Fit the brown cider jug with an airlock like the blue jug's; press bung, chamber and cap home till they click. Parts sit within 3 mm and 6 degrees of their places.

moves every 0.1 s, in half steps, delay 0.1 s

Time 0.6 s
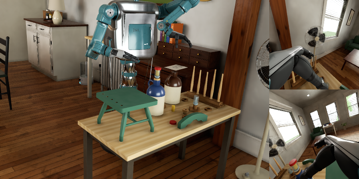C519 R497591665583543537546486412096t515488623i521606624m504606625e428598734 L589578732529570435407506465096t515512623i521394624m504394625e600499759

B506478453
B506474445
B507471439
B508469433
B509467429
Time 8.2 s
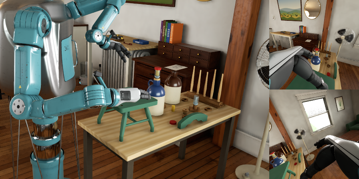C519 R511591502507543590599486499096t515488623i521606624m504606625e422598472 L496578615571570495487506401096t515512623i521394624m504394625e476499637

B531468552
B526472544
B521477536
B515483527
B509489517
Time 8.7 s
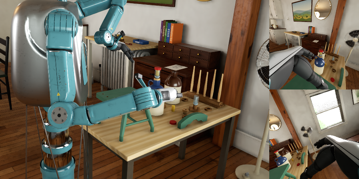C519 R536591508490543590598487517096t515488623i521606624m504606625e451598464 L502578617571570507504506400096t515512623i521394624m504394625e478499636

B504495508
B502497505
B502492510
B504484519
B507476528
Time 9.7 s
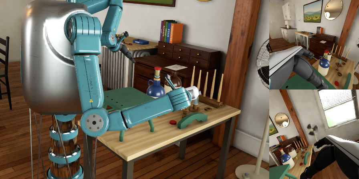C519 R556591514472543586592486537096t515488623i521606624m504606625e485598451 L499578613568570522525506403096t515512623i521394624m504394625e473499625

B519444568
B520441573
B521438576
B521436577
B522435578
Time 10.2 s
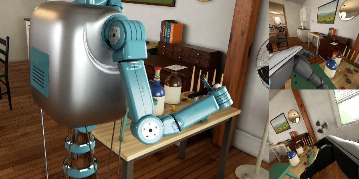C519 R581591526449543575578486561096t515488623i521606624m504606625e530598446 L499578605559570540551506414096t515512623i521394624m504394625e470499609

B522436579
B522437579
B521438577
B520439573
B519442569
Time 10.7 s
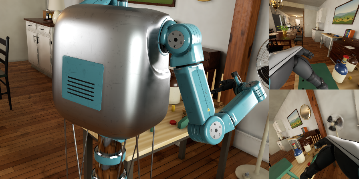C519 R602591546429543556556486582096t515488623i521606624m504606625e578598454 L500578597545570556574506434096t515512623i521394624m504394625e471499591

B518446565
B516451560
B514456554
B512462547
B510468540
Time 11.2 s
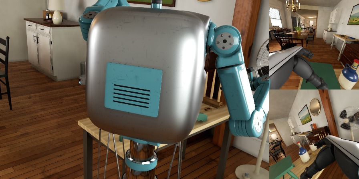C519 R615591565418543538535486593096t515488623i521606624m504606625e610598470 L503578591530570565588506453096t515512623i521394624m504394625e476499580

B508474532
B505480523
B503488514
B501495506
B501496504
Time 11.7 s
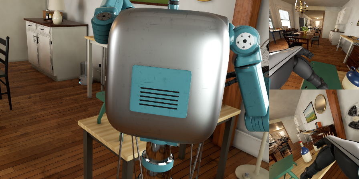C519 R618591574415543530526486595096t515488623i521606624m504606625e621598477 L505578589524570568592506462096t515512623i521394624m504394625e478499576

B503492510
B505485518
B508478526
B510471533
B512465540
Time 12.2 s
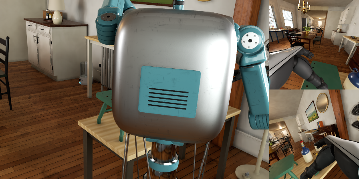C519 R620591581413543524520486597096t515488623i521606624m504606625e631598485 L505578588519570569594506468096t515512623i521394624m504394625e481499572

B514460546
B517455552
B519451558
B520447563
B522444567
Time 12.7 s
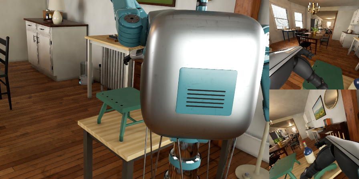C519 R624591601410543506500486599096t515488623i521606624m504606625e655598512 L511578586505570571599506487096t515512623i521394624m504394625e490499565

B524441571
B525439574
B525437575
B525436576
B526435577
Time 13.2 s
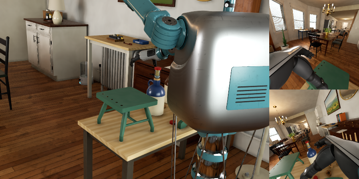C519 R622591631412543480472486595096t515488623i521606624m504606625e677598555 L518578584485570570599506516096t515512623i521394624m504394625e504499559

B526435577
B526436576
B525438575
B524440572
B522443568
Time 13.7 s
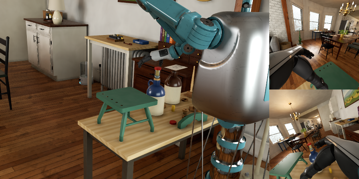C519 R611591661421543455445486583096t515488623i521606624m504606625e687598604 L526578585465570562590506544096t515512623i521394624m504394625e519499556

B521446564
B519450560
B517454555
B515459549
B513464542
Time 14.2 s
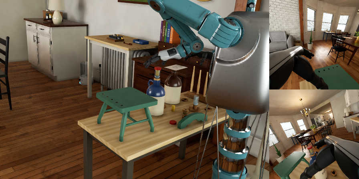C519 R597591681434543438428486568096t515488623i521606624m504606625e684598641 L531578587451570552577506564096t515512623i521394624m504394625e532499558

B511470536
B509476529
B506482521
B504488513
B502495506
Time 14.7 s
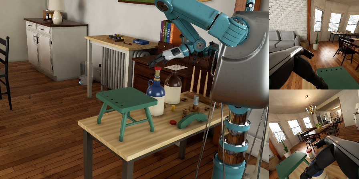C519 R588591690442543431420486559096t515488623i521606624m504606625e680598658 L534578589445570546569506572096t515512623i521394624m504394625e537499560

hold
hold
hold
hold
hold
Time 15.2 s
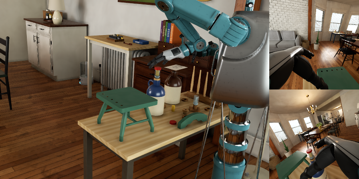C519 R587591690442543431420486558096t515488623i521606624m504606625e680598658 L534578589445570546568506573096t515512623i521394624m504394625e537499559

hold
hold
Ri499500500m500496500
Ri497500500m500476497
Ri496500500m501450480
Ri495500500m502446456
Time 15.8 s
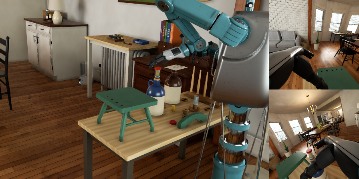C519 R587591690442543431420486558094t515488623i519606624m504589624e680598658 L534578589445570546568506573096t515512623i521394624m504394625e537499559

Rm502467457
Rm501489475
Rm500497492
Rm500499495
hold
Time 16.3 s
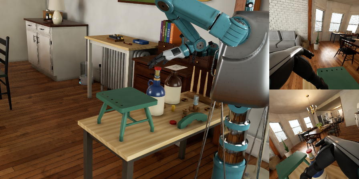C519 R587591690442543431420486558072t515488623i515605624m506543578e680598658 L534578589445570546568506573096t515512623i521394624m504394625e537499559

Ri500498501
R504516499500500498500t500506502i500489502
R509540498503502496500t500511501i500484501
R513564497506506493500t500511501i500487500
R516582493506508489500t500511500i500497500
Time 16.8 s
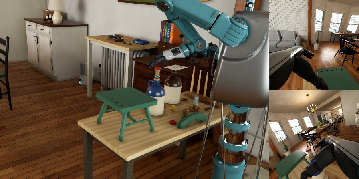C519 R589597690442545432420487559057t515496625i515591625m506544574e681599655 L534578589445570546568506573096t515512623i521394624m504394625e537499559

R516592491509510486500t500501500i500498500
R518596491512512482500t500509501i501488500m500500498
R522596494513514478500t500502500i500498500m500500499
R523594497513516476500t500502499m500500501
R525592497515518477500t500499500i500501500m500500501
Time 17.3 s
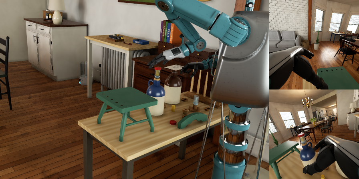C519 R594623688444560443426494567044t515505625i515585626m506544573e687600645 L534578589445570546568506573096t515512623i521394624m504394625e537499559

R525594497515518475500t500501500i500502500e523498470
R523594497515518475500t500501500e521496480
R521594498515516477500e517496485
R515594497515516479500e510498492
R509596494515514479500e497502495
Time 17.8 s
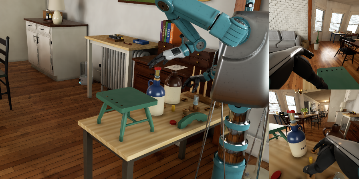C519 R600649688451578461437499577045t516505625i515588626m506544574e691599640 L534578589445570546568506573096t515512623i521394624m504394625e537499559

R504592493512512482500e486504497
R497584493509510486500e474508497
R493570493506508489500e474508499
R489554492506506491500e477506501
R493534494503504495500e483504503
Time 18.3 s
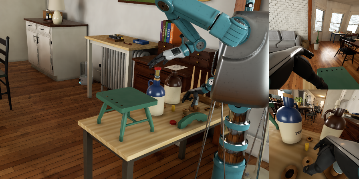C519 R600671687459587473444500583045t515505625i515588626m506544574e686601640 L534579589445570546568506573096t515512623i521394624m504394625e537499559

Re492502500
R500502500
hold
Rt500499500
R500506500t500504500i500496500
R498514498e498500510
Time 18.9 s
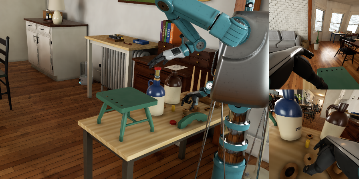C519 R600675686460588474445500584045t516506625i515587626m506544574e684601640 L534578589445570546568506573096t515512623i521394624m504394625e537499559

R496518497i500496500e495500513
R494520499t500503500i500496500e492500511
R495518497t500503500i500496500e491502506
R496514497t500503500i500495500e493500503
R498508498t500503500i500495500e496500501
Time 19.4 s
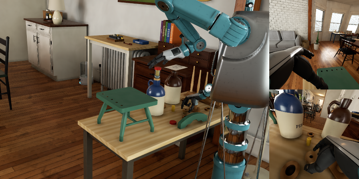C519 R599679686461588474445500584036t515511625i515580626m506544574e683601643 L534578589445570546568506573096t515512623i521394624m504394625e537499559

Rt500503500i500495500e498500500
R500500500t500504500i500495500
Rt500504500i500495500
Rt500504500i500495500
Rt500504500i500494500
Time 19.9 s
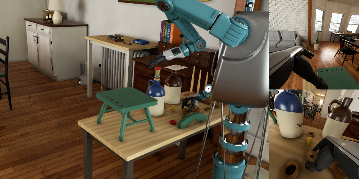C519 R598680686460588474445500584027t515517625i515572626m506544574e682601643 L534578589445570546568506573096t515512623i521394624m504394625e537499559

Rt500505500i500494500
Rt500501500i500498500
Rt500505499i500494498m500500499
R500488502t500510498i501490497m500500497
R499468504t501514497i502487496
R498442512500502500500m500500497e520496492
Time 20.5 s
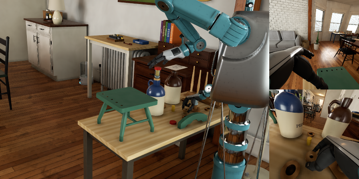C519 R598678686460588474445500584023t515518624i515569625m506544572e683601641 L534578589445570546568506573096t515512623i521394624m504394625e537499559

R496422522500504500500t501514497i501487497m500500497e522494501
R491410535500506500500t501514498m500500497e514496503
R489408543500508500500m500500497e501500504
R486408548500510500500e490502510
R485410554500512500500m500500497e480502516
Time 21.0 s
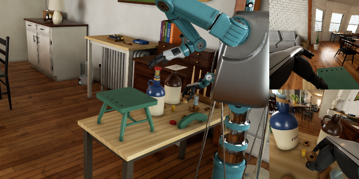C519 R596656694459588476450500586022t515519624i515569625m506544568e685601642 L534579589445570546568506573096t515512623i521394624m504394625e537499559

R482412558500514500500e472502525
R481416561500516500500m500500497
R480418567500516500500
R478422569500514500500
R477426573500512500500m500501499
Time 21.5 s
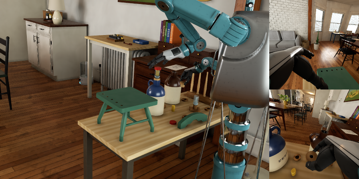C519 R591633711456588482462500593022t515519624i515569625m506544564e676601652 L534578589445570546568506573096t515512623i521394624m504394625e537499559

R476432577502512500500
R475440581502510500500
R471448582500506500500
R472464578
R476484565
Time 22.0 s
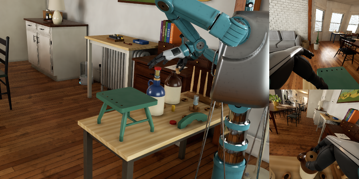C519 R584616732455588486470500595023t515519624i515569625m506545563e663595669 L534578589445570546568506573096t515512623i521394624m504394625e537499560

R485502544
R493512525
R498512512
R499506504
hold
